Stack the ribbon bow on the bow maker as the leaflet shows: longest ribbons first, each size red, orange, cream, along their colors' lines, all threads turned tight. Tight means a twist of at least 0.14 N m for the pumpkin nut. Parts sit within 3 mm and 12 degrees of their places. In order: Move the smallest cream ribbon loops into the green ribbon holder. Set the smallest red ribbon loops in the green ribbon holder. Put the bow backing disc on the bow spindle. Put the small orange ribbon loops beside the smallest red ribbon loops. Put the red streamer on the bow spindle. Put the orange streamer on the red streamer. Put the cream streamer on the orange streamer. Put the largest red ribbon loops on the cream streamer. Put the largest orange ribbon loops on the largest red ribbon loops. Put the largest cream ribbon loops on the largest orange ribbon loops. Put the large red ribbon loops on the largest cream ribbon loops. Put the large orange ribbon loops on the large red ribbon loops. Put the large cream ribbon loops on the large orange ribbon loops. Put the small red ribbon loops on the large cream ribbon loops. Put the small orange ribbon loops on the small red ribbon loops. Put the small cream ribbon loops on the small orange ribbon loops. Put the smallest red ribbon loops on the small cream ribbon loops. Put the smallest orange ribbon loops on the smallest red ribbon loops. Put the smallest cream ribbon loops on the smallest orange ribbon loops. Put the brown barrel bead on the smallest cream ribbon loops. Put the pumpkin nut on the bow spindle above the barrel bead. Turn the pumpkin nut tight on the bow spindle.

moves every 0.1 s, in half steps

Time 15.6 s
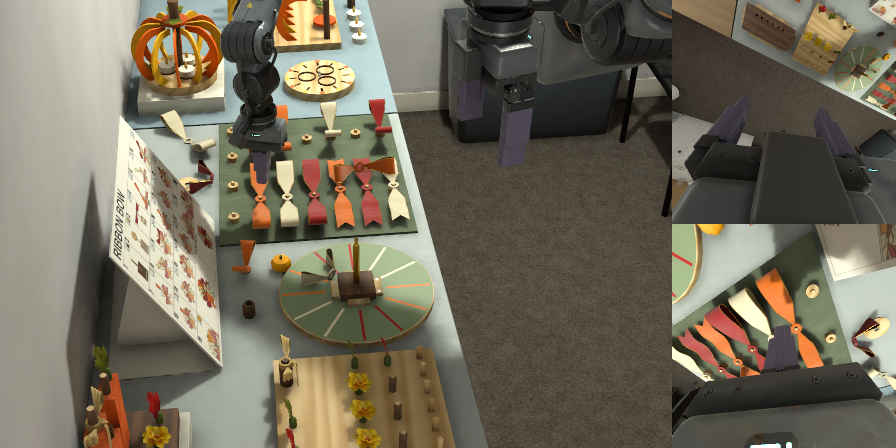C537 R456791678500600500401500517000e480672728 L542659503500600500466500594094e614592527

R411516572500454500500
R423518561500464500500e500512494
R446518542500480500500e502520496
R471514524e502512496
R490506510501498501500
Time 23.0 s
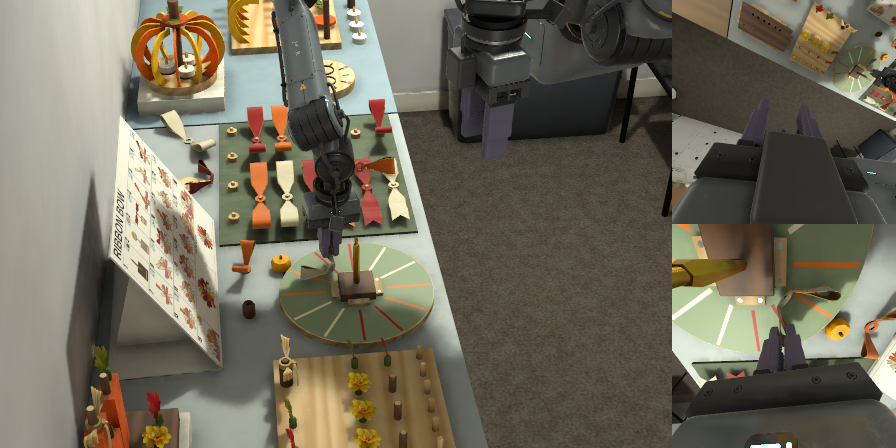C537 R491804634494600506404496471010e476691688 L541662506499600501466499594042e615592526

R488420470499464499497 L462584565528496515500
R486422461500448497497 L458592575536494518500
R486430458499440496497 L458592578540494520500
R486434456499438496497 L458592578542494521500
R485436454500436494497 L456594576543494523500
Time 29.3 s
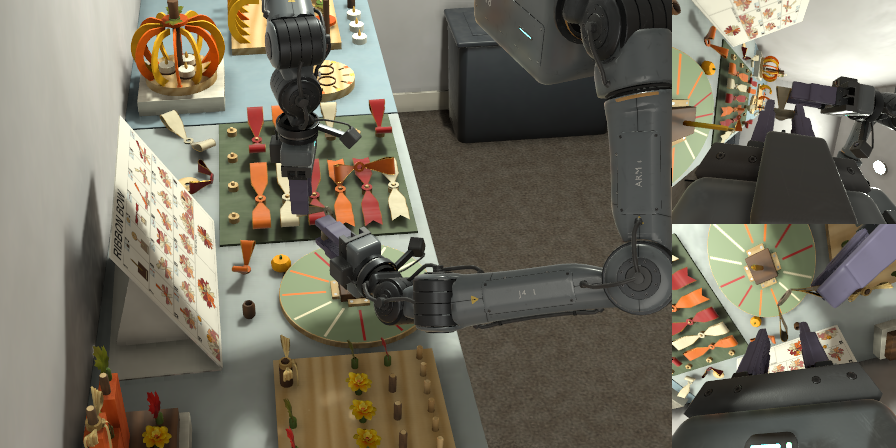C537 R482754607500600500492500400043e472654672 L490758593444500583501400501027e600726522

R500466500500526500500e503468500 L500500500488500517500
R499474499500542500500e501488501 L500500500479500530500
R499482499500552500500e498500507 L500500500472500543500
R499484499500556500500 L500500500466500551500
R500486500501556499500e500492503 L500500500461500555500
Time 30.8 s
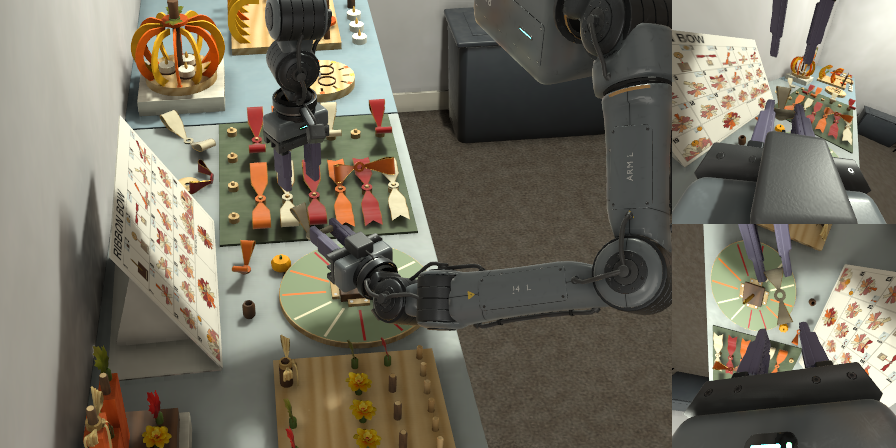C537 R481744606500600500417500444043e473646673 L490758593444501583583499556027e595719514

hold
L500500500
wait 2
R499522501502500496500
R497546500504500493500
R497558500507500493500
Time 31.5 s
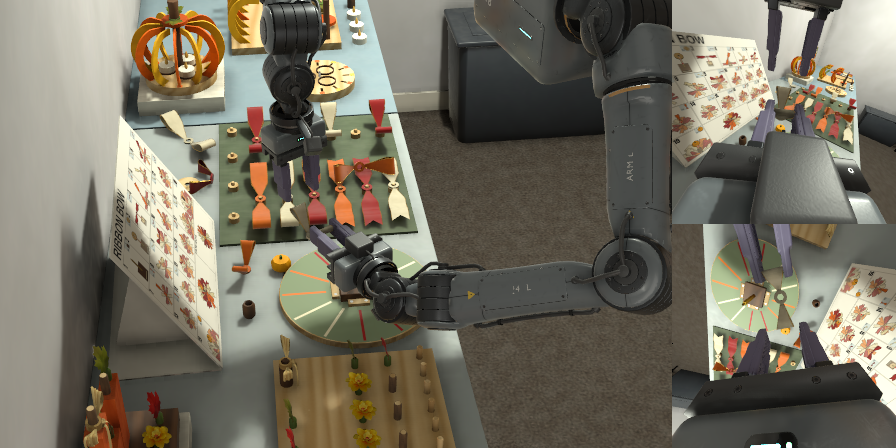C537 R481749606503600501417504444043e472650672 L490758593443501583583499557027e595719514

R497560500506498495500
R499550501502500496500
R501534501
R500516500500500500500
hold
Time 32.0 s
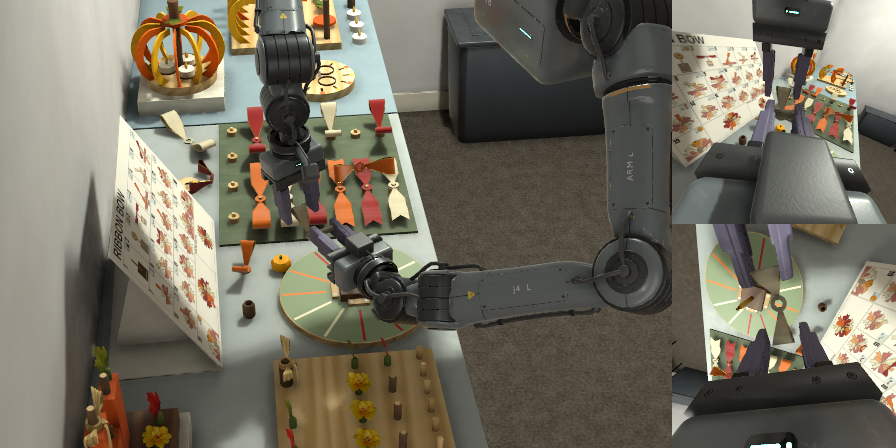C537 R480761606507600504418508444043e473657668 L490758593444501583583499556027e595719514

R500500500
hold
R500500500500500500493
hold
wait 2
R500500500500500500493
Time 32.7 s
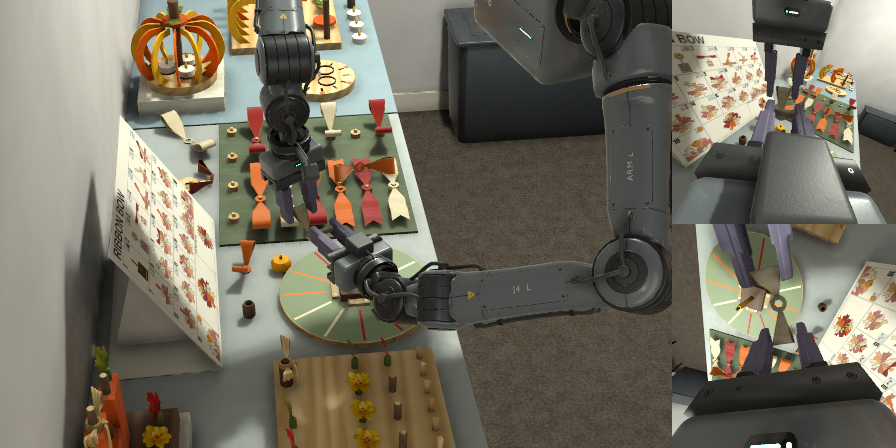C537 R480761606507600504418508444036e473657668 L490758592444501583583499556027e595719514

hold
R500500500500500500493
hold
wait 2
R500500500500500500493 L501500501500502500516
hold
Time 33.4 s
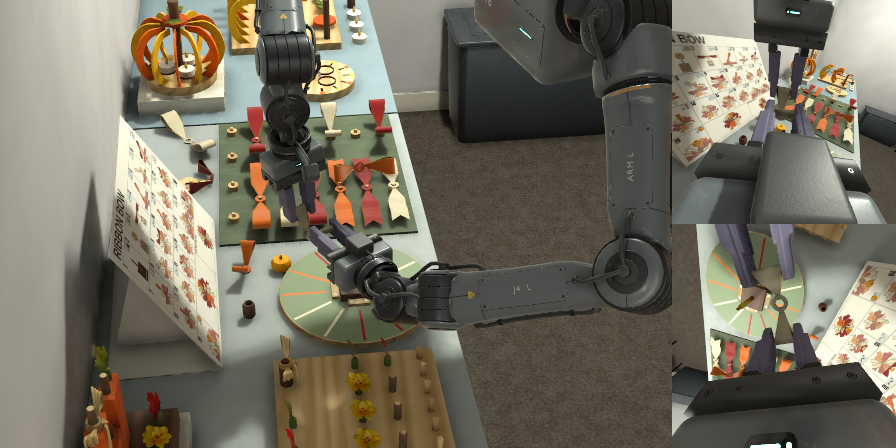C537 R481761606507600504418508444027e473657668 L490758592443501582582499557027e595719514

hold
hold
hold
hold
L506500489
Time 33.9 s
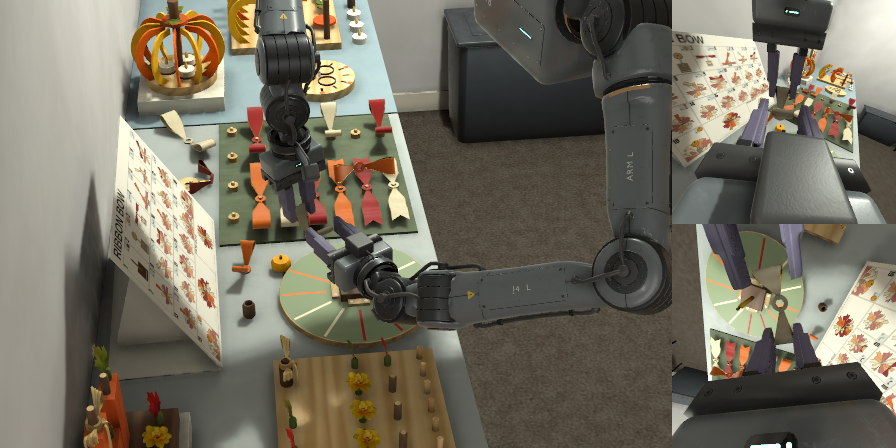C537 R480761606507600504418508444027e473657668 L490758593444501583583499556043e595719514

L521500470
R495506510 L539500445
R486512529500502500500 L554500423
R474522554499506501500 L560498409
R460532578499510501500 L564500405e547442465
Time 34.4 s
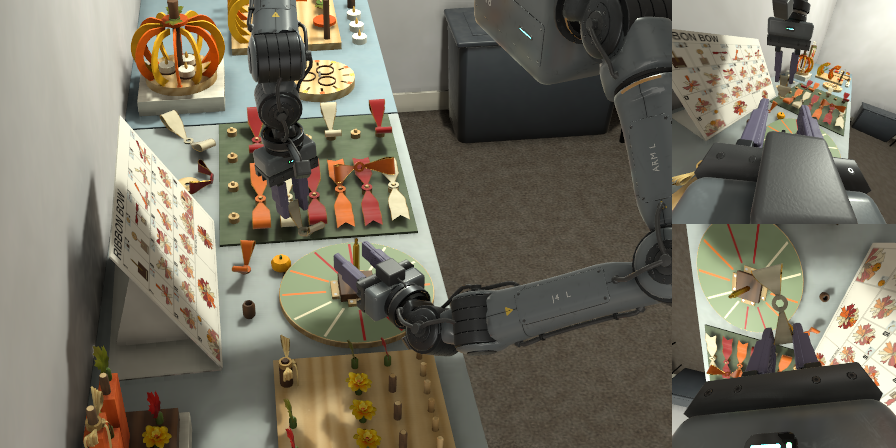C537 R476764615506600504416507446027e471658674 L503758573444501583583499556043e606710507

R453538593499516501500 L567500405
R451540597500518503500 L566500403501500501500
R453540599500518503500 L564500405
R451540600498518504500 L563498409
R451540600498520504500 L554498423
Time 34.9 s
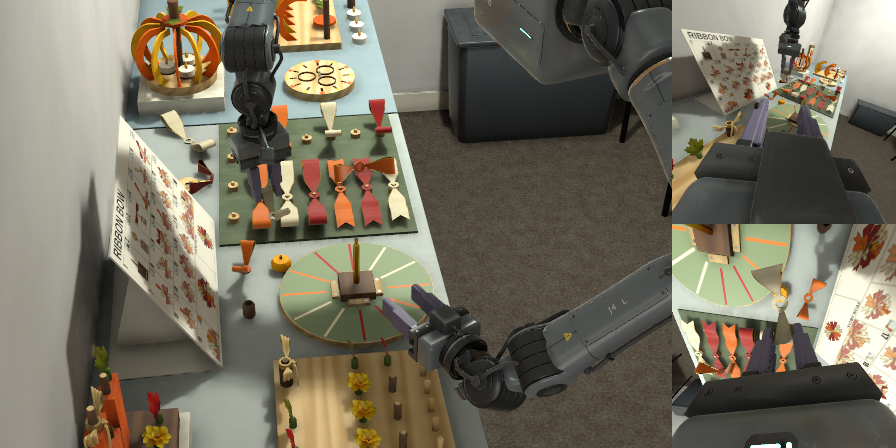C537 R463776643504600502408504462027e470663698 L522758547444501583583500556043e616695500

R451540600499520501500 L537500443
R450540602500518503500e518530578 L520500468
R450540599500518503500e519526567 L506500489
R451542600500518503500 L501500499
R450540599498518504500
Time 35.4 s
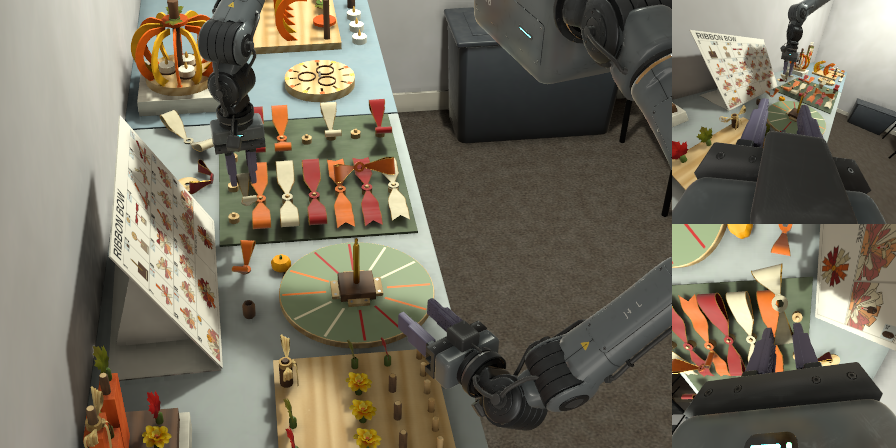C537 R450786668503600501403503477027e475669718 L526758540444500583583500556043e618692499

R451538597498518504500e522528550
R454538595500516503500e521528540
R462532579500512503500e515524527
R472522558e508514514
R483512532501502501500
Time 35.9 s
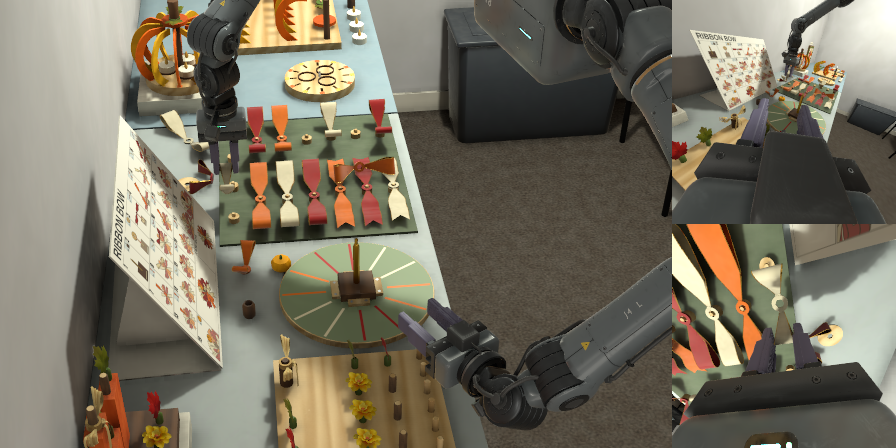C537 R438796692500600500401500490027e479675727 L526758540444500583583500556043e619692499

R492504512
hold
hold
hold
R500516500497502497500
R503534500495504494500
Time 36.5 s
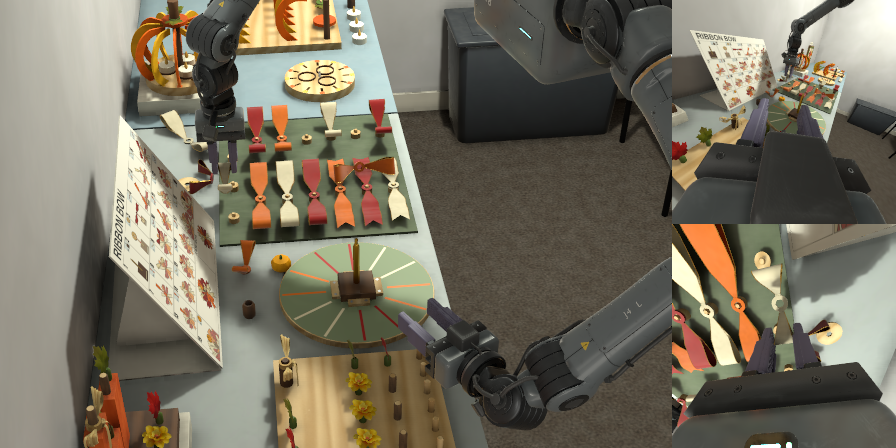C537 R438797693501600500400501491027e479676727 L525758541444500583583500556043e618692499

R503540500496504496500
R501536501497504497500
R500528500497502497500
R500520500
hold
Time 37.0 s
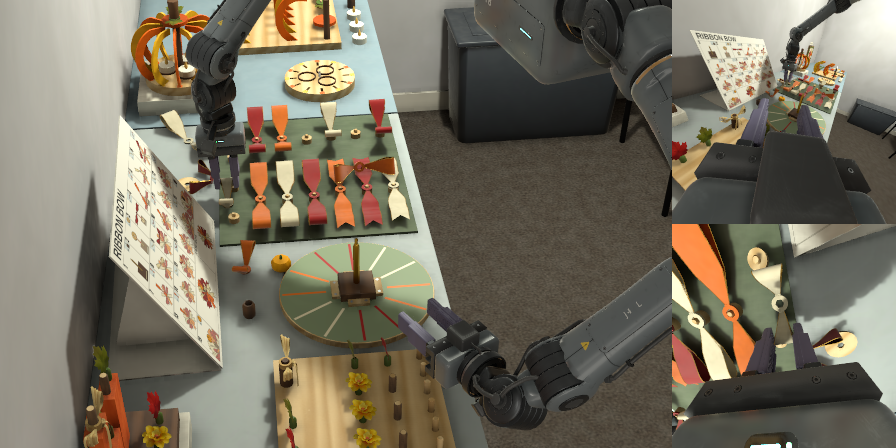C537 R438806693504600497400504493027e479682723 L526758541444500583583500556043e618692499

R500502500
hold
hold
R500502500500500500510
R500502500500500500509
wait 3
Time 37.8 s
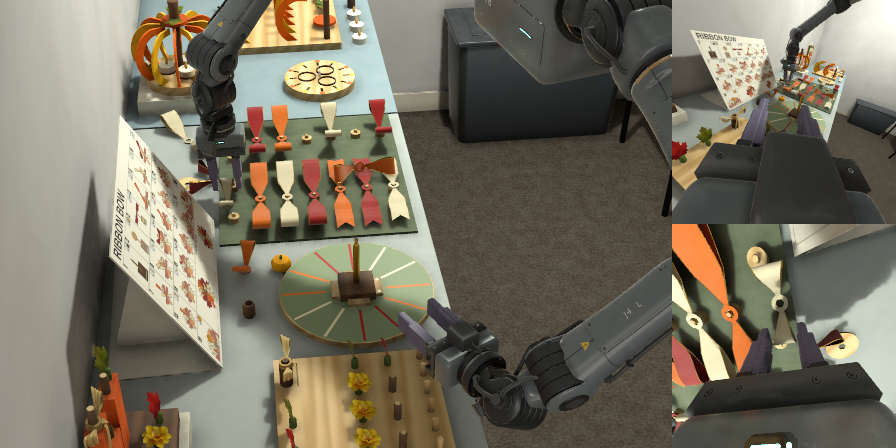C537 R439807693505600496400504493036e479682723 L526758540444500583583500556043e618692499

hold
R500486500
R500466500
R494458508500510500500
R487466521500530500500
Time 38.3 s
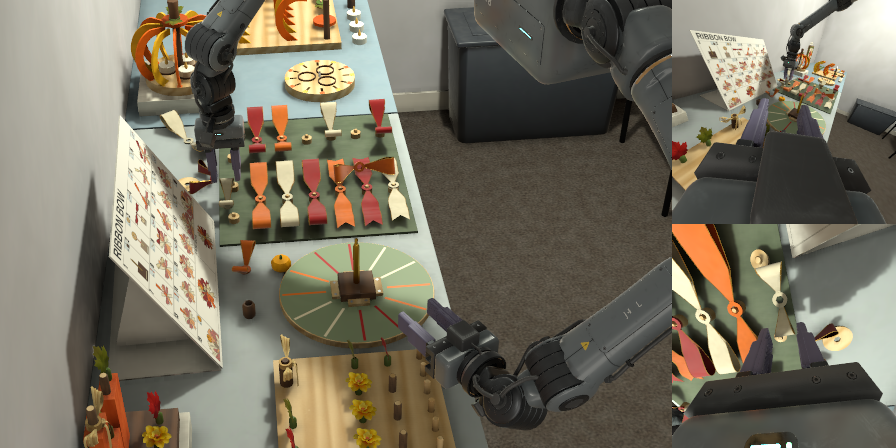C537 R438801694504600496400504496036e480679726 L526758540444500583583500556043e619692499

R484478523500546500500
R487490521500556500500
R488498517499562499500
R488500517499562499500
R487500518500562500500
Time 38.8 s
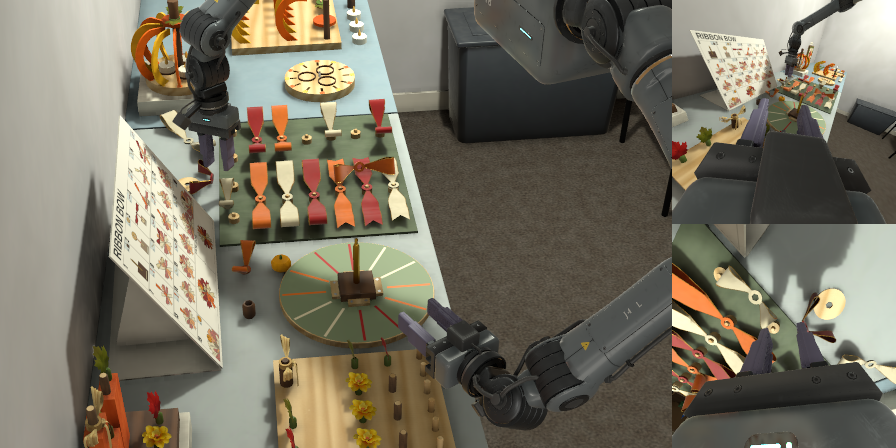C537 R434798699502600494412505548036e482680731 L526758540444500583583500556043e619692499

R488500517500562500500
R490502515499560501500
R487502518499560501500
R487502518500562500500
R487500515500562500500
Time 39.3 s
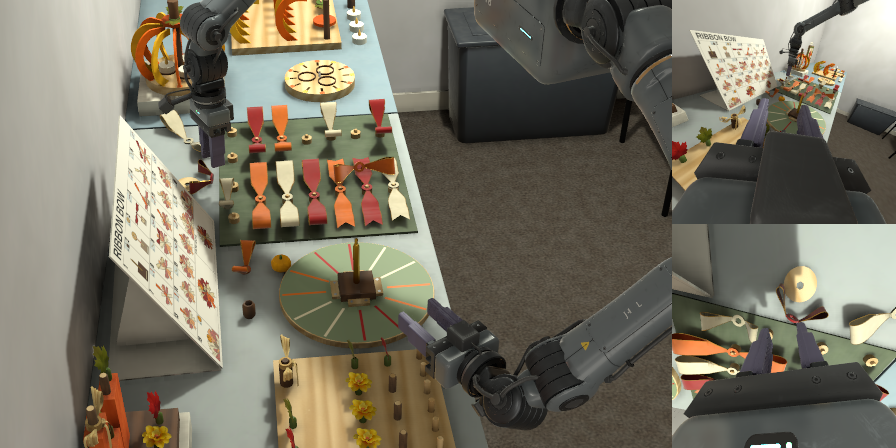C537 R431798704498600493449505586036e485682734 L526758541444500583583500556043e619692499

R488502517499562501500
R488502519499562501500
R488502519499562501500
R488502517500560500500
R488502517500560500500
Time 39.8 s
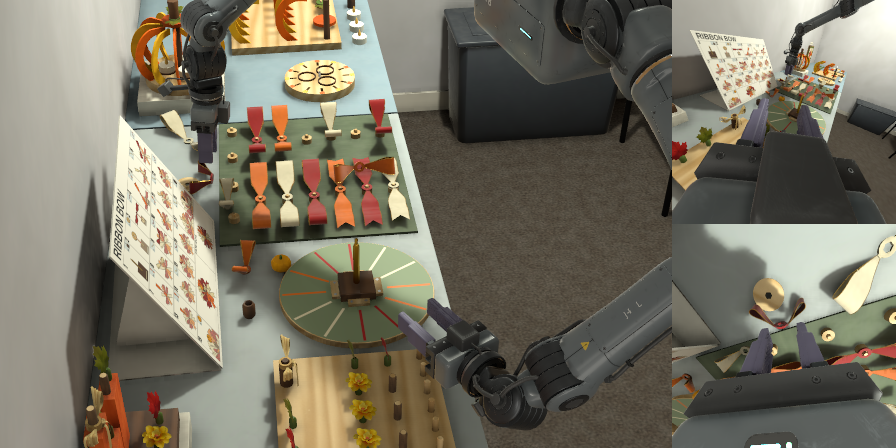C537 R427798709494600495513506599036e487685735 L526758541444500583583500556043e618692499

R488502517500562503500
R488502519501562501500e501504499
R488502519500560500500e497504494
R488502517499550501500
R489504521500536500500
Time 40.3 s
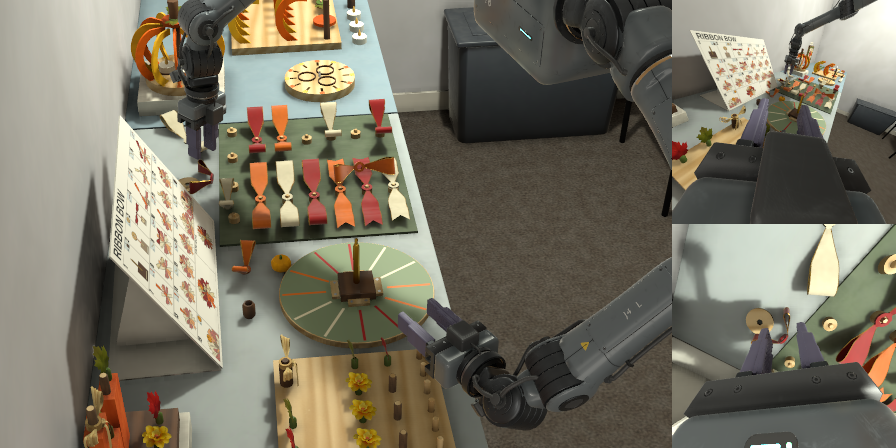C537 R424799714491600499564506577036e488687735 L525758540444500583583500556043e619692499

R490502515500520500500
hold
R500500500
hold
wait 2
R500518500500500500489
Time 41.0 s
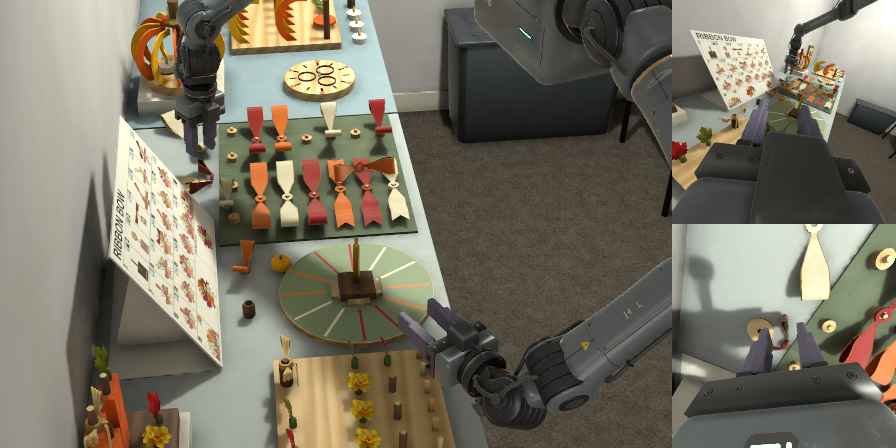C537 R423799716491600500570506571036e487688734 L526758541444500583583500556043e619692499

R500536500
R501544499500500497500
R500540500
R497534500
R499528501
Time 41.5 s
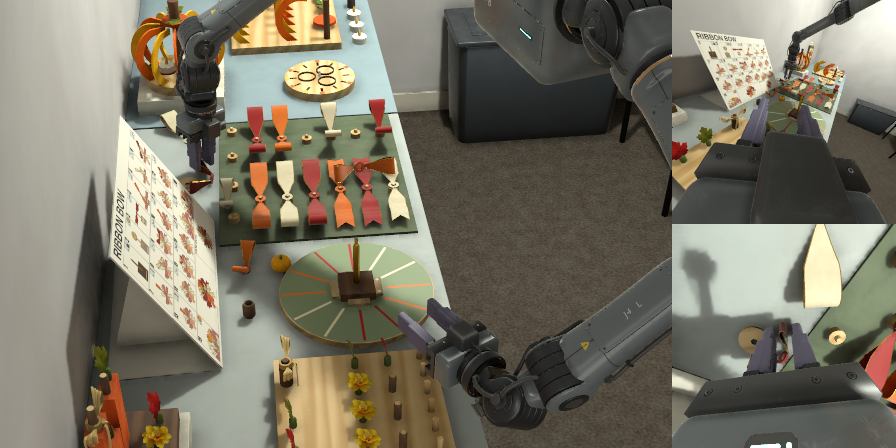C537 R422809716492600500571505571025e486695726 L525758540444500583583500556043e619692499

R497514500
R500504500
hold
hold
R500500500500500500493
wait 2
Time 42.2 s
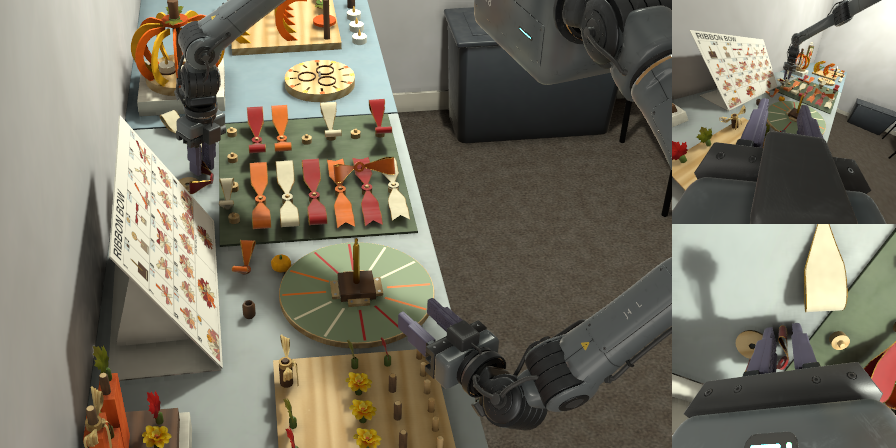C537 R422812716492600500570505571025e486696725 L526758541444500583583500556043e619692499

hold
hold
R500500500500500500493
hold
R500500500500500500496
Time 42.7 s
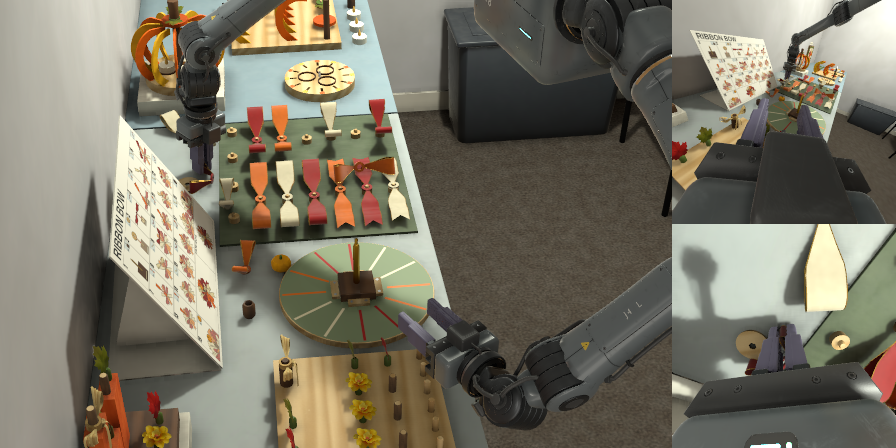C537 R422812716492600500570506571010e486696725 L526758540444500583583500556043e619692499

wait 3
R500500500500500500497
R500500500500500500497
R500500500500500500497
R500500500500500500497
R500496500500500500497 L500500500499500501500
R500478500500500500497 L500500500491500511500
R502454496500498500497 L500500500484500523500
R512432475500496500497 L499500501475500537500
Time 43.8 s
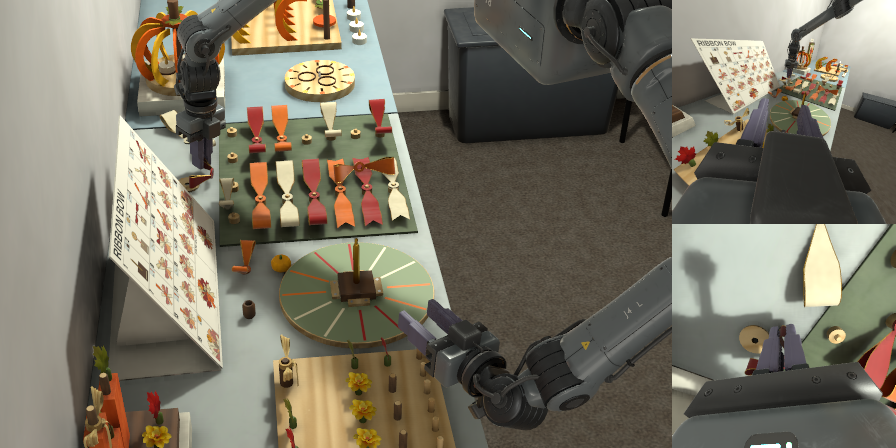C537 R422808716492600500570506571010e486693729 L526758540444501583582508556043e618691499

R527422450499494499497 L500500500467500550500
R538428429500488497497 L500500500463500554500
R546438414500482497497 L500500500461500555500
R550446404500478497497 L501500499461500558500
R553454404500476497497e489480494 L501500499460500559500
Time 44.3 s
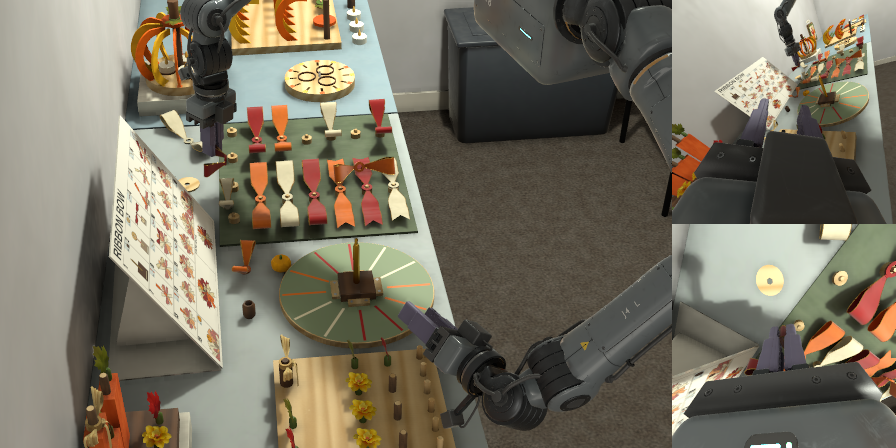C537 R433787696493600499560505580010e488684738 L526758541444500583561567542043e617690498

R553458401500476497497 L500500500460500559500
R553458401500476497497 L499500499461502558500
R553458401500476497497 L500500500461502555500
R553458401502476496497 L500500500464500552500
R553458401502478496497e467480446 L500500500473500541500
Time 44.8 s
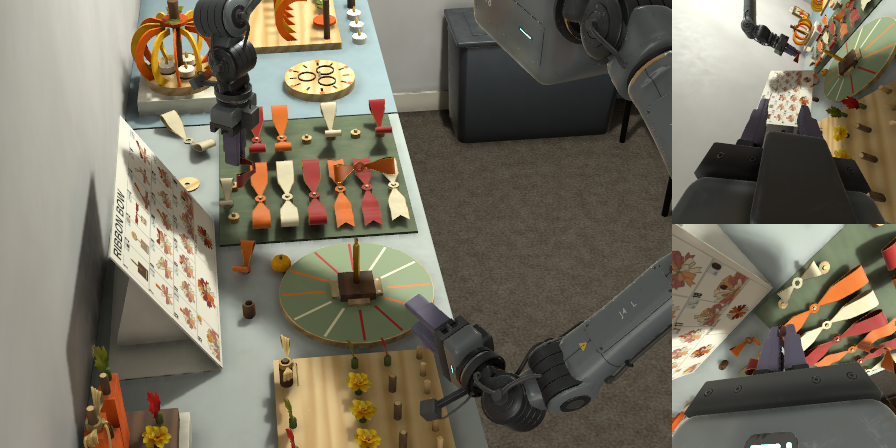C537 R447777671495600499542503591010e482681730 L525758541444501583519598512043e615689497

R553456401500478497497e460456436 L498500504481500529500
R553456404500476497497e459446426 L485500522490498515500
R554458403500476497497e463448419 L473500544
R554460403503476497497e468446410 L458498572500496500500
R553466401503476497497e475456403 L443498591500492500500
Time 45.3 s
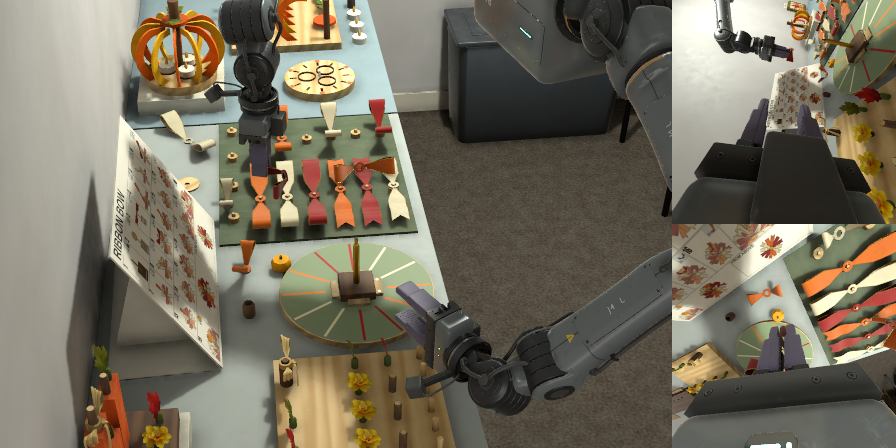C537 R463764641498600499518501598010e472668709 L520758550443500582500600500043e613692498

R555474400500478497497e482462396 L440500603500492500500
R556480399500478497497e491470394 L438498604500492500500e465544516
R553486399501480499497e500488394 L437496600500492500500
R550494407501484499497e506502401 L441496593500492500500
R541498429500492497497e508504427 L459500574
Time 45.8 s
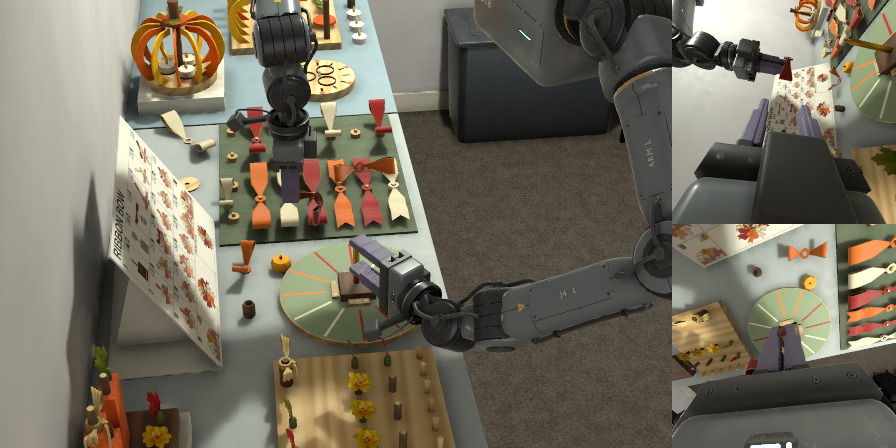C537 R477759616499600500500500600010e470662680 L504757576437499578499600500043e604705503

R526498451499496499497e507490449 L471498549499498499500
R514500476500498500497 L486500524
R503500492499500501497
R500502500499500501497
R500500500500500500497
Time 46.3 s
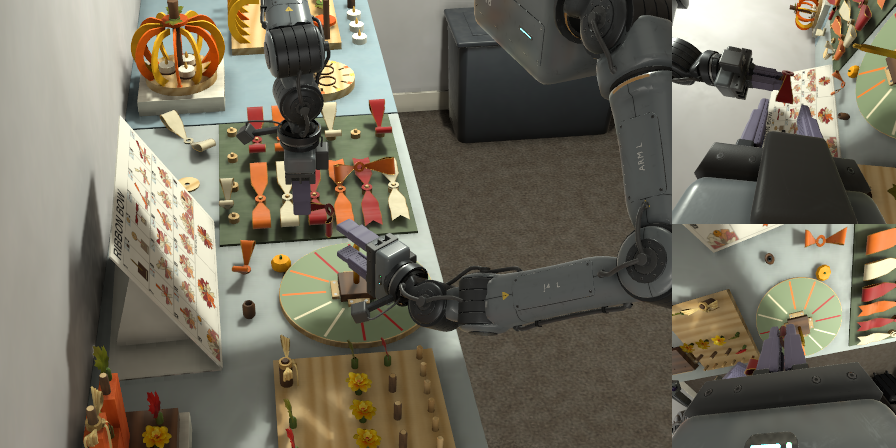C537 R482759607499600500497500600010e472661673 L499757585436500577500600500043e601708505

R500498500500500500497
R500498500500500500497
R500500500500500500497
R500500500500500500497
R500500500500500500497 L499500501
R500500500500500500497 L488500511503500503500
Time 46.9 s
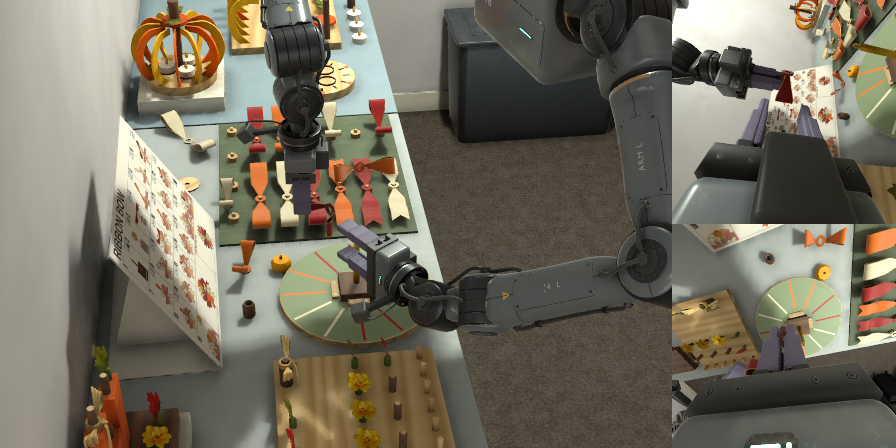C537 R482759607499600500497500600010e472661673 L499757585436500577500600500043e601708505

R500500500500500500497 L477500522504502507500
R499500501500500500497 L471500530
R499500501500500500497 L473500530501502504500
R500500500500500500497 L478498526
R500500500500500500497 L484500521
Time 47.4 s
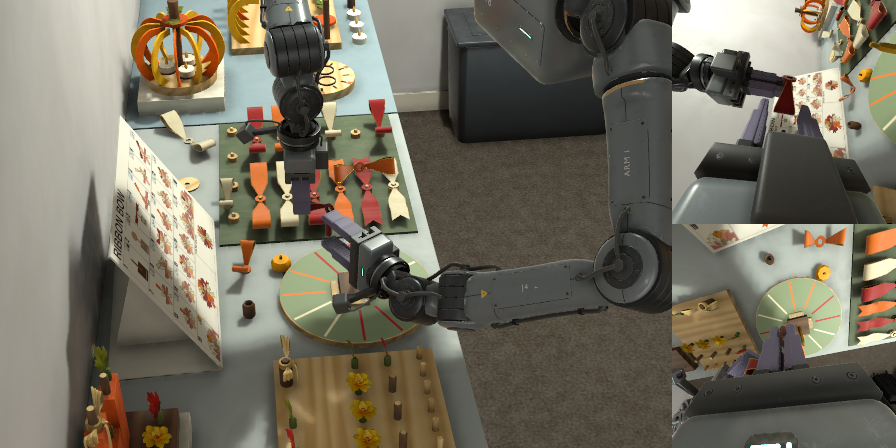C537 R482759607499600500497500600010e472661673 L492757592437495578496600502043e594714510

R501500499500500500497 L491500511
R500500500500500500497
R500500500500500500497
R500500500500500500497
R500500500500500500497 L500500500500500500493
R500500500500500500497
R500500500500500500497
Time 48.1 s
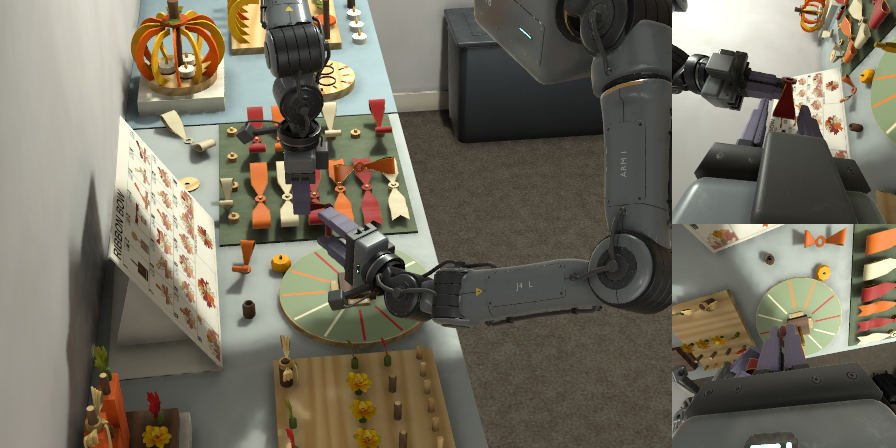C537 R482759607499600500497500600010e472661673 L491757594437496578496600502039e593715511

R500500500500500500497 L500500500500500500493
R500500500500500500497 L500500500500500500493
R500500500500500500497 L500500500500500500493
L500498500500500500493
hold
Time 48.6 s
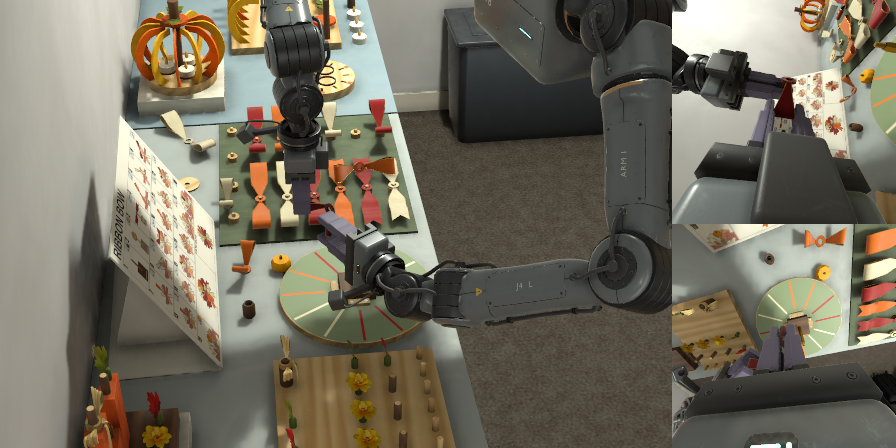C537 R482759607499600500497500600010e472661673 L491757594437496578496600502027e593715511

L500500500500500500493
L500500500
hold
hold
R500500500500500500533
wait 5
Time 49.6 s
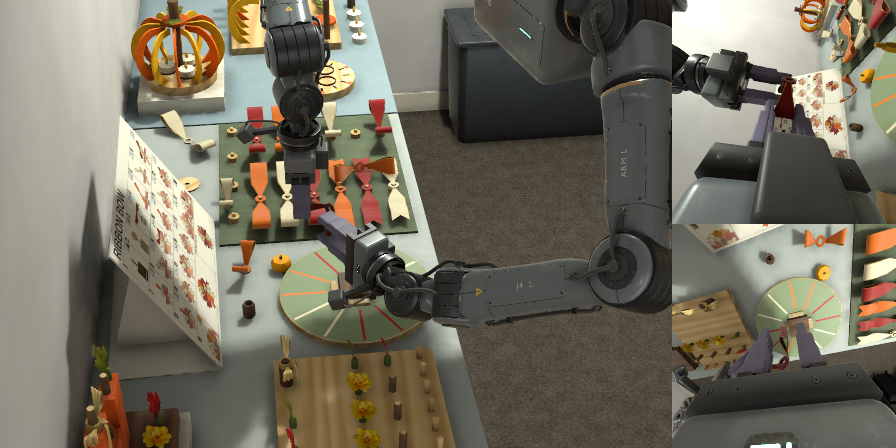C537 R482759607499600500497500600042e472661673 L491757594437496578496600502027e593715510

hold
hold
R500488500
R500466500e498472504
R499458499500490500500e501450499 L500500500497500506500
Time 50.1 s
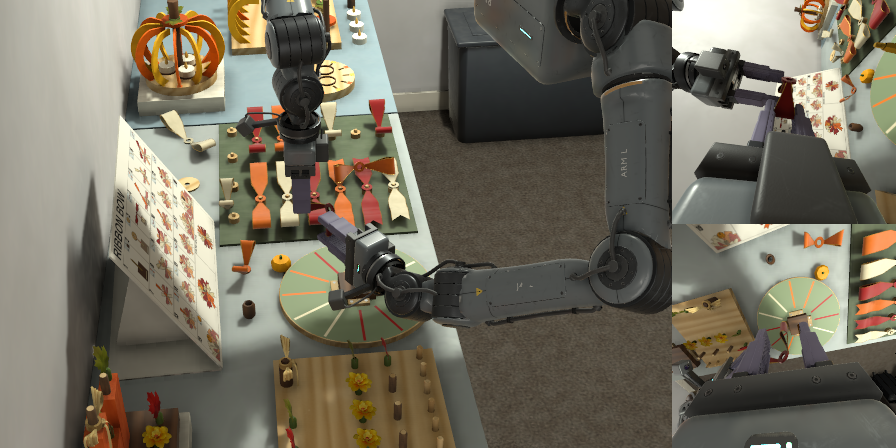C537 R482754607499600500495500600043e472658673 L491757594437496578495600502027e593715511

R500468500501470499500e504452493 L500500500487500515500
R500478500501452499500e503466497 L500500500476498527500
R500486500499444499500e504476496 L499498499467498541500
R500492500500440497500e503480497 L500500500461498550500
R500494500501438499500 L500500500459496552500
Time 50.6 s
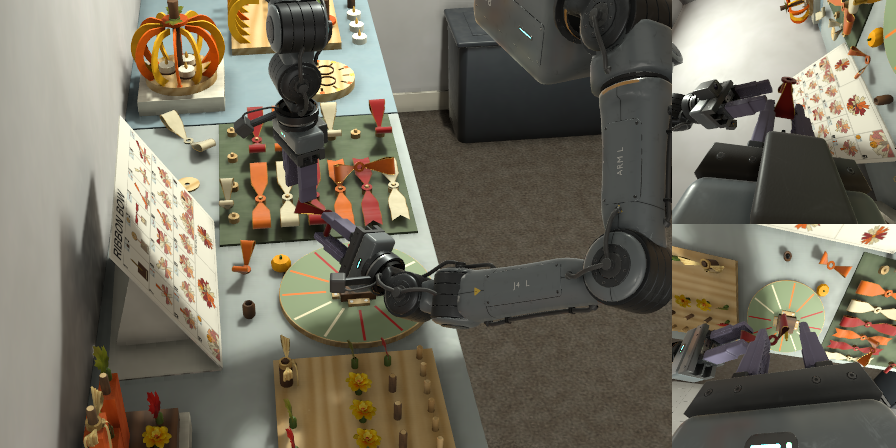C537 R482749606501600501448500586043e473649672 L491757594437496578461588474027e592714509

R500492500500438500500 L500500500457496554500
R500492500500440500500 L500500500456498552500
R499492499501440499500 L500500500457498554500
R500492497501438499500 L500500500456496555500
R500492500501438499500 L500500500457496554500
